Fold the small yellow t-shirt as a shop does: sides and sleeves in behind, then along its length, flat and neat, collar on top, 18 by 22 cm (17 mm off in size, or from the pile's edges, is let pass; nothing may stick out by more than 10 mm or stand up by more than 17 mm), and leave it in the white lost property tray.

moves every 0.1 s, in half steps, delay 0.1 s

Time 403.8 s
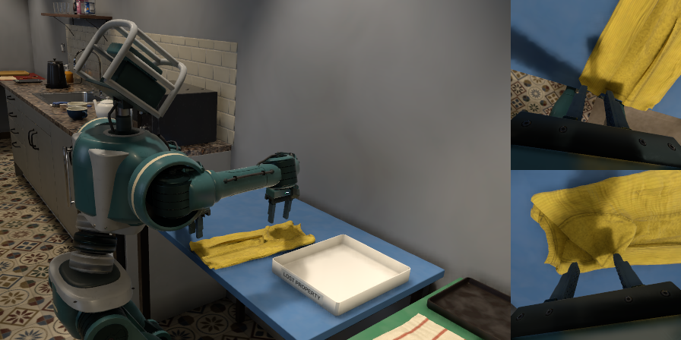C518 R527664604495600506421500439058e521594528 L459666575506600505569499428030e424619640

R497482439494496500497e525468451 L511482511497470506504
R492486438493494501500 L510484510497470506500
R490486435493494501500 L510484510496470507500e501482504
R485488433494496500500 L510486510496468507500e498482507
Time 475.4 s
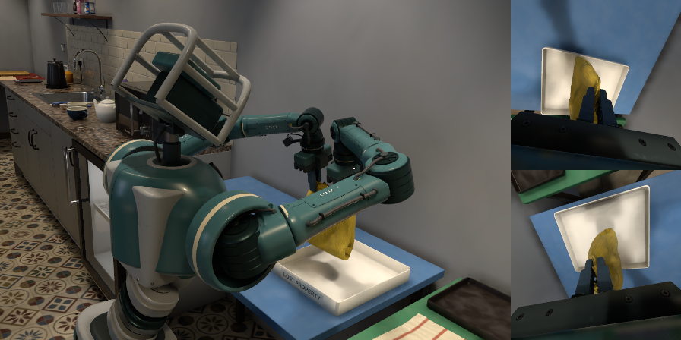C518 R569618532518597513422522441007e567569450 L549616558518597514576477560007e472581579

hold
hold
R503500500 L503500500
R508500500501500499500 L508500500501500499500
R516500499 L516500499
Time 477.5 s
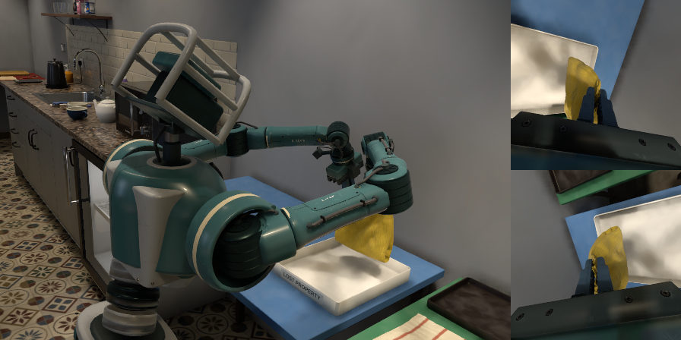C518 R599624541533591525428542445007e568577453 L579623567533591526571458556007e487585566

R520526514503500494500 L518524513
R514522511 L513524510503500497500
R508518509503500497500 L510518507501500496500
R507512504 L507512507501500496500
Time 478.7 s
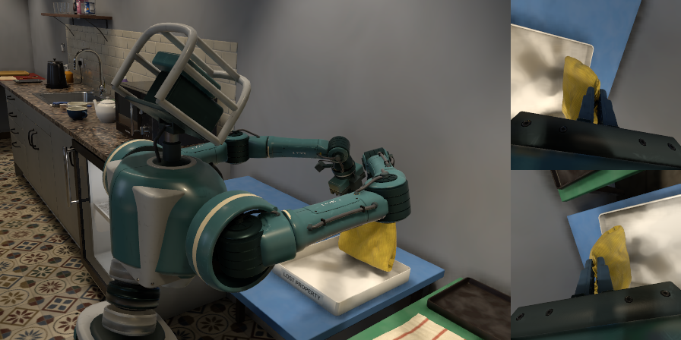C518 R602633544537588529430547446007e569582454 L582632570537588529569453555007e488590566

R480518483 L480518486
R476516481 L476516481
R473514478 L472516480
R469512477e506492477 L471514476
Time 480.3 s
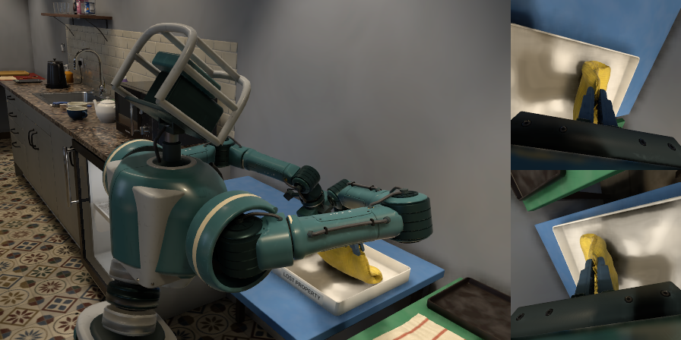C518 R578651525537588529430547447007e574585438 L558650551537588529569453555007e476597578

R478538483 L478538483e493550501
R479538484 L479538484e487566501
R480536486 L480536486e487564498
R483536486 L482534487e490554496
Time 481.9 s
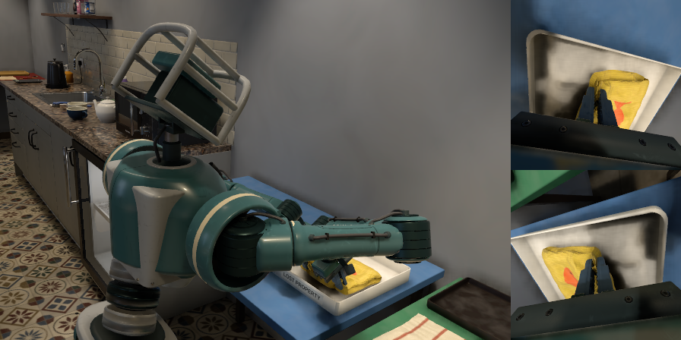C518 R568672517537588529430547446007e575595437 L548671543537588529569453555007e470624576

hold
L500500500499500501500
R499506499496502504500 L500504500497500506500
R499510499493502510505 L499510499493500510505
R499510499491500511500 L497510497491500511500
R497506497491500511506e498490507 L497508497491500511506
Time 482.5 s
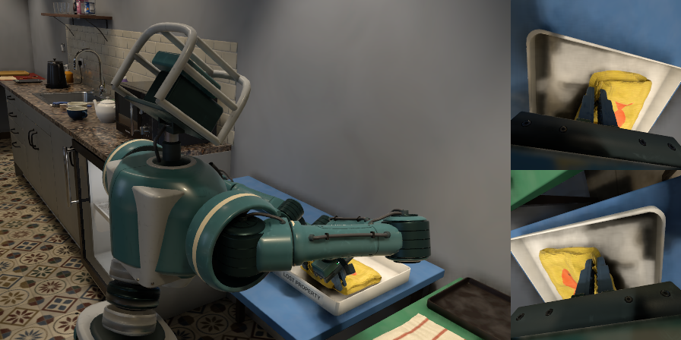C518 R567673517534590526428543446012e575595438 L548672543534590527571457556012e470624576

R494504497491500511500 L496504496491500511500
R494502497491500511500 L494502497491502511497
R492502494491498511500 L493502496491502511500
R492500491491498511500 L492500494493504513500
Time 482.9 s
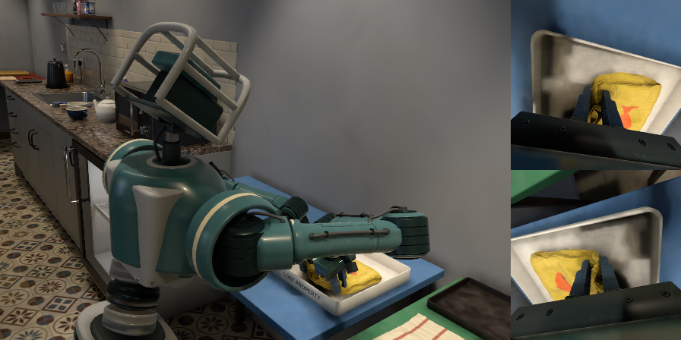C518 R567674516527594521425534443018e574594439 L547673542527594521574466558017e471624575

R489498491490498513500 L489500491491504514500
R487498490489498514500 L486498489490504515500
R483498488487496515500 L485498487488504517500
R482498487487496515500 L483498486488504517500
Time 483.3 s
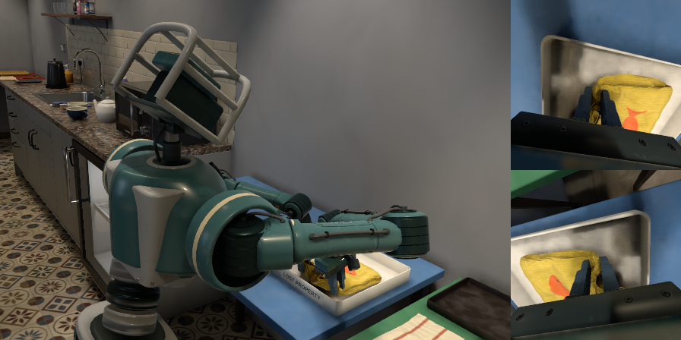C518 R564674515518597514423523440018e574593439 L544673540518597514578477558016e472623575

R483498486487496515500 L482498487490504515503
R483498488489496514500 L482498487489504514500
R483494488489496514500 L483496488489506514500
R485490490490496513500 L486490489490506513497
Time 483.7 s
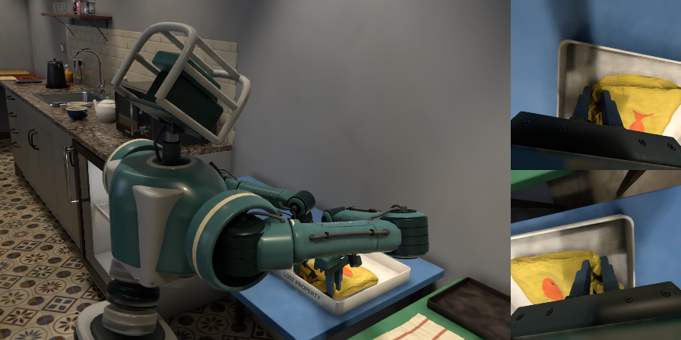C518 R561674512507600505423509437018e574594440 L541672537507600506582491557019e473623574

R489482489494494508500 L490482490494504508500
R492476491496494504500 L492476494497504506491
R496480496 L494480497
R497486500 L497486500499502501509
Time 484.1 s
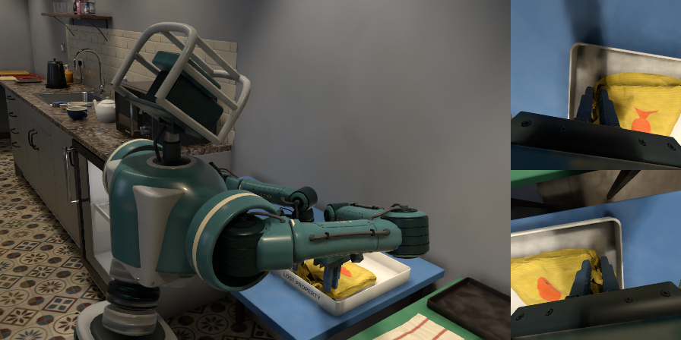C518 R558670510500600500425501433018e574593439 L538669535501600500584499554009e474622574

R500486500500498500500 L500486500500502500500
R501480499 L500480500500504500500
R500474497500498500500 L499474499500504500500
R499470499500496500500 L499470499500504500508
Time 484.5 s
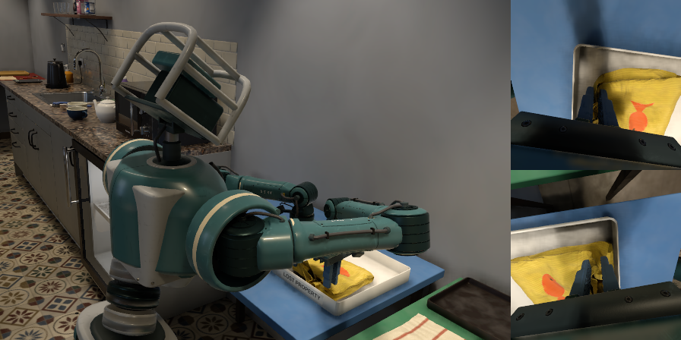C518 R558667510500600500426500433018e574591439 L538666535500600500585500552009e474621575

R500466497500494500500e499478493 L497466500500506500500
R500466494501494499497e499476490 L496464501500508500500
R500464489501494499500 L491462503501508499500
R502462484501492499496 L487460504501508499496
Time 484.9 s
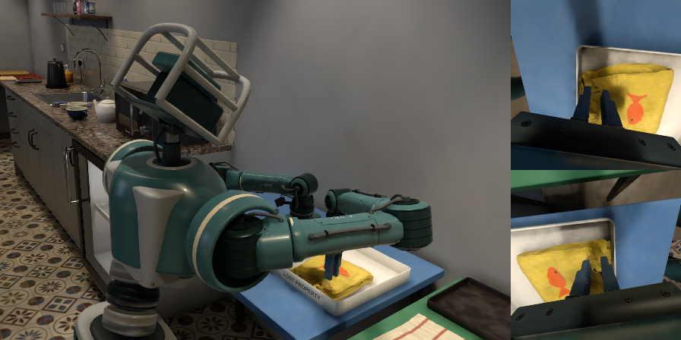C518 R558660509500600500429500430018e574587437 L537659535500600500588500548017e475618575

R503460480501490499500 L483460508503510497500e491466517
R505460476500490497497 L480460508503512497500e487458521
R503462477501492496500 L480462508501512499500e486462520
R502464479501492496500 L482466504501510499497e486466517
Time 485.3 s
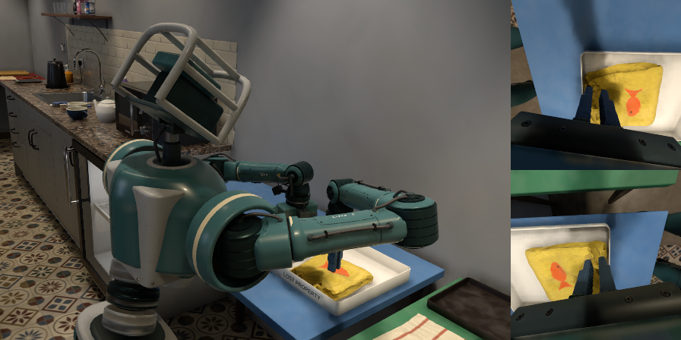C518 R558652505502600501433502426011e574583432 L534651537502600502591497542013e473611579

R499468482501492499500 L483470503501510499500e490468513
R497472483501490499500 L483472500501510499500e493464510
R497478486500492500500 L487476501500508500500e490470510
R496482490500494500503 L490480498500508500500e493472507
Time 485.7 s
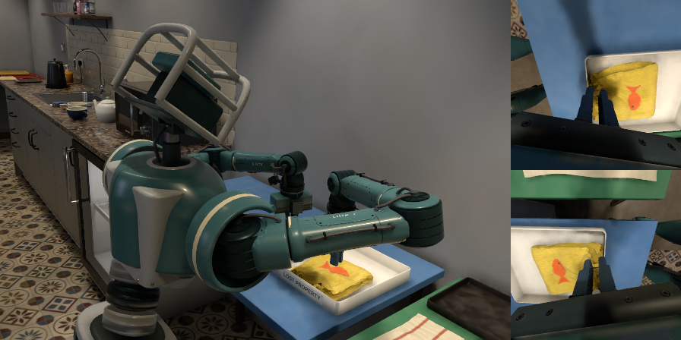C518 R558645501504600503438505422011e574580427 L530644537504600503594496535010e470604582

R496488493500496500500 L493488498500506500500
R497492494500498497495 L494494500500504500503
R500494497 L497494500
R500498500500500500500 L499498501500500500496
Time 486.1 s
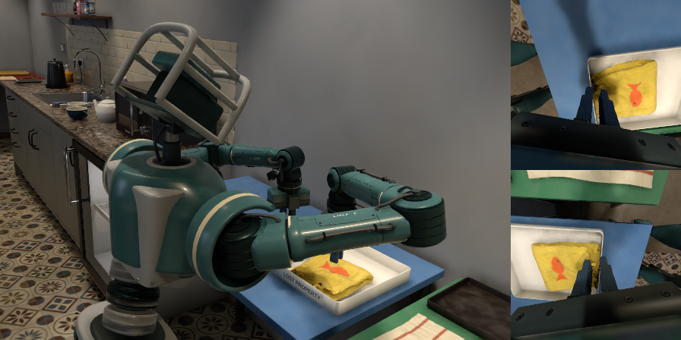C518 R558642499504600503441505420014e574579425 L528641537504600503595495531013e469601583

L500500500
hold
hold
hold
R501502501 L504500501
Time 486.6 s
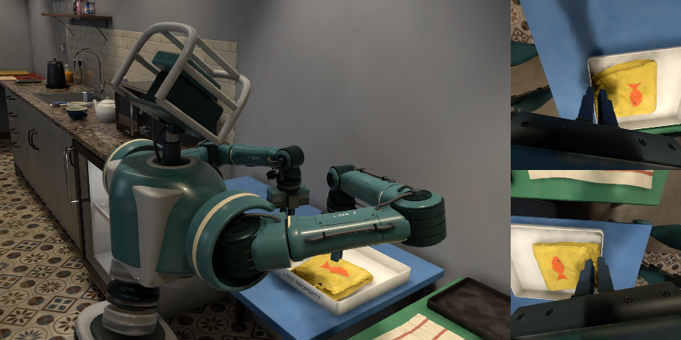C518 R558642499504600503441505420007e574579425 L528641537504600503595495531009e469601583

R506502506 L507502504500498500500
R510504513 L513504507500496500500
R514506517500502500500 L515506510500494500500
R518508524500504500500 L522508512500492500500
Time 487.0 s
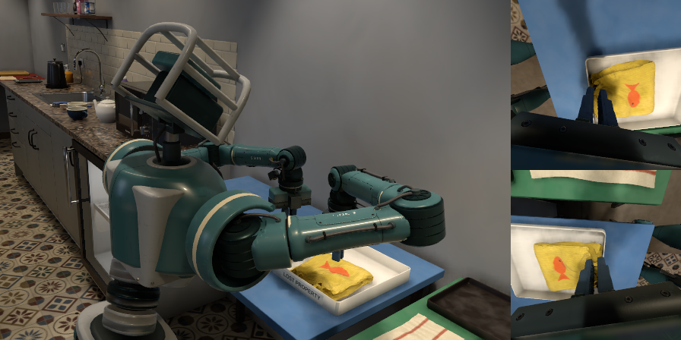C518 R559642501504600503441505420007e574579426 L530641538504600503594495532009e469601582

R522510529500504500500 L527510513501490499503
R525514534500506500500 L532514516501488499503
R528518537500506500503 L537518520499486499503
R531520540500506500503 L538520522499484499503
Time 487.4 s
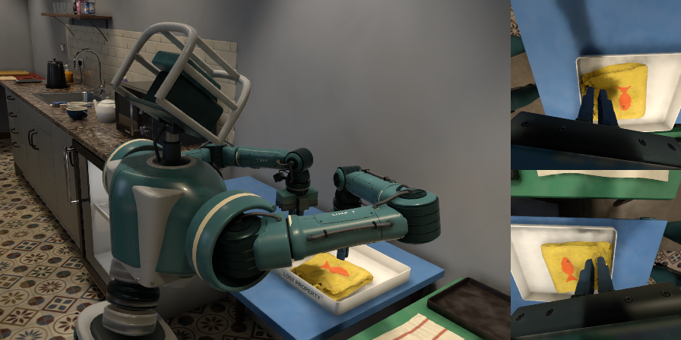C518 R564645507504600503437505422008e574581431 L536644541504600503592495540009e471601581

R531522543500506500497e497508537 L539522520500484500503
R531524543503506500500e495506538 L539524520500484500497
R529526541503506500500e497516537 L541526522499484499500
R532530544500506500500e495522541 L542528523500482497500
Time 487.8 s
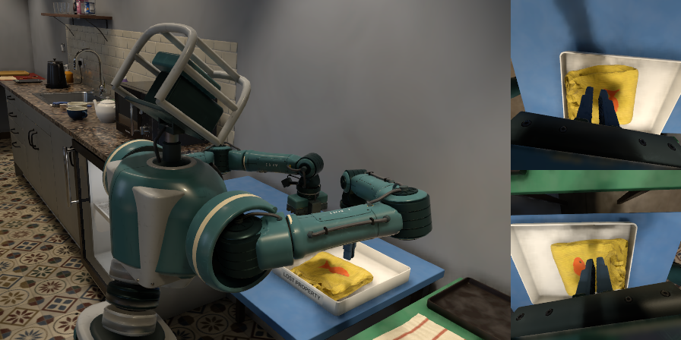C518 R570650516504600503434505425005e573583439 L544648545504600503586495550006e475603578

R533532549500506500500e492524549 L546532522500482500500
R533534549500506500500e489524549 L546534522500482500500
R531536546500506500500e487522549 L545536520500482500500
R528538540500506500500 L539538517500482500500
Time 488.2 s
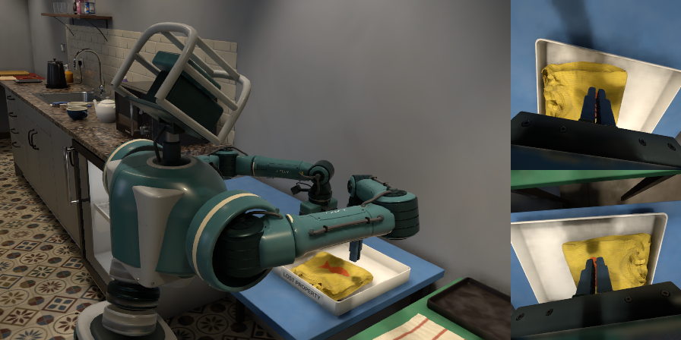C518 R577657525503600502431504428005e572588448 L554655550503600503579496561004e480605574

R521538533500506500500 L531540515500484500500
R514540520500504500500 L520540509499488499500
R506542509 L508542503499492499500
R501542501 L503542500
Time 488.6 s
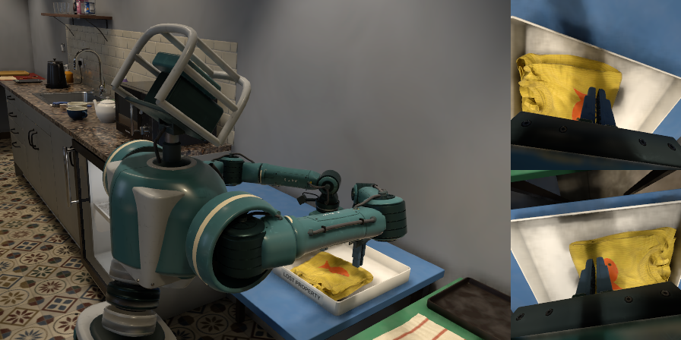C518 R580665531503600502429503430005e569593457 L559663553503600502572497569004e484609569

R500540500 L500540500500498500500
R500534500 L500534500
R500528500 L500526500
R500520500500500500497 L500520500
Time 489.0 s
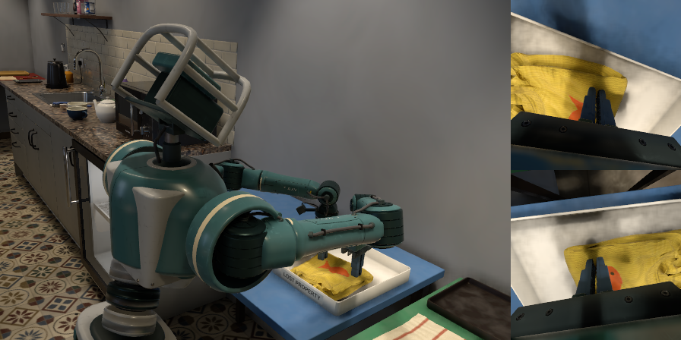C518 R581672531503600502429504430005e569598458 L560671553503600502571497570004e484613568

R500514500 L500514500
hold
R500502500500500500509
hold
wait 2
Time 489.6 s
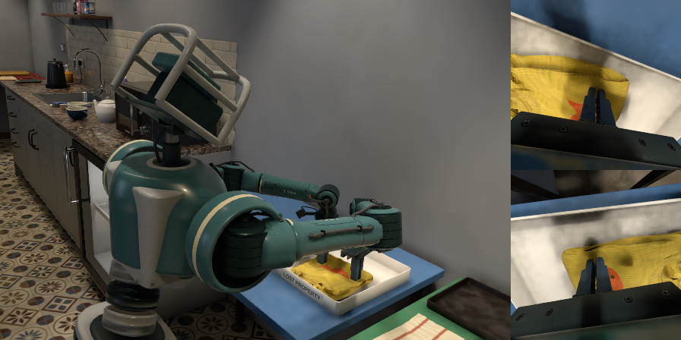C518 R580675531503600502429504430004e569600458 L560673553503600502571497570004e484614568

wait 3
L500502500
R500502500
L500504500
R501504501
R501504501
R500504500 L500502500
hold
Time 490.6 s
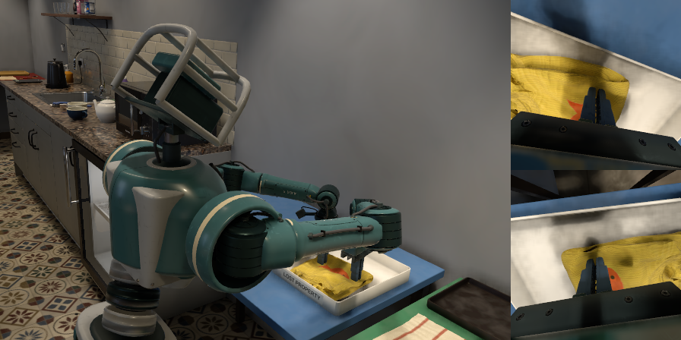C518 R581675531503600502429504430004e568600458 L560674553503600502571497570004e484614567

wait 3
R500502500
L500502500
R500504500
hold
R500504500 L500504500
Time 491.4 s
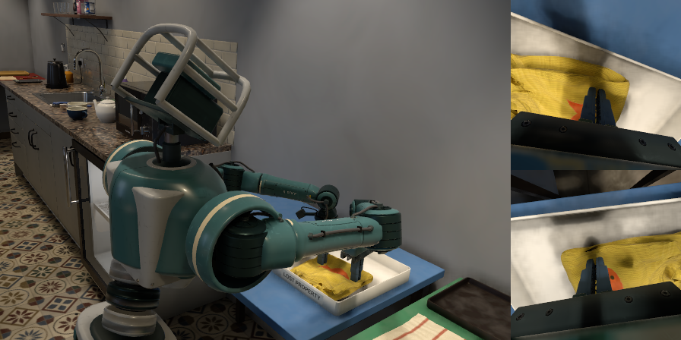C518 R580676531503600502429504430004e568600458 L560674553503600502571497570004e484614567

hold
L500502500
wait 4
R501502501 L501502501
R504504501500502500500 L503502503
